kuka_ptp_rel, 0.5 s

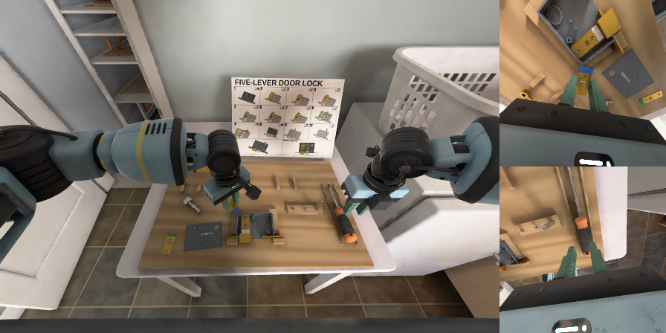R joints 132 59 -115 121 -91 75 61, 433 -276 850, 0 0 -100, 1 -100 0, 26. L joints 115 22 -99 100 84 -80 -62, 476 56 814, 1 0 -100, -62 78 0, 23. Torso joints 376. Base. Head 0 48. Camera 204 0 1276, 67 0 -74, 0 -100 0

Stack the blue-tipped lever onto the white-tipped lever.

R: PTP_REL {A1 -0.02, A2 -0.06, A3 0.00, A4 -0.03, A5 0.00, A6 0.00, A7 0.03}
L: PTP_REL {A1 -0.31, A2 -5.93, A3 -1.40, A4 2.00, A5 -0.70, A6 0.57, A7 -25.80}
L: GRIP(13.3)
